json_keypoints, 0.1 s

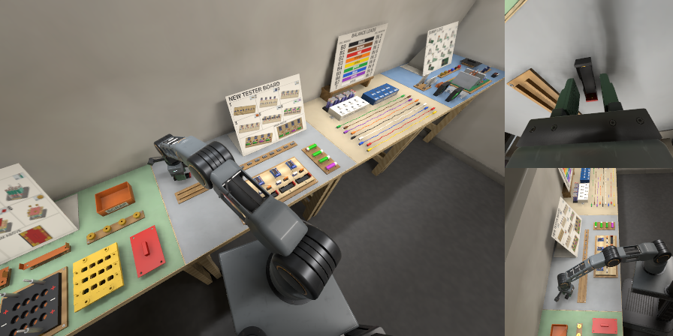R 601 291 29, 0 1 -100, 100 -9 0, 36. Base. Head -19 53. Camera 11 143 746, 57 -20 -80, -32 -95 0
{"arm": {"points": [600.6, 290.0, 148.9, 572.7, 293.8, 28.9, 628.7, 288.6, 28.9]}, "base": [0.0, 0.0, 0.000], "head": [-0.329, 0.921]}

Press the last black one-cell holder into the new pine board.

{"arm": {"points": [600.4, 290.0, 142.3, 572.7, 293.9, 22.2, 628.7, 288.6, 22.3]}, "base": [-0.2, 0.0, 0.000]}
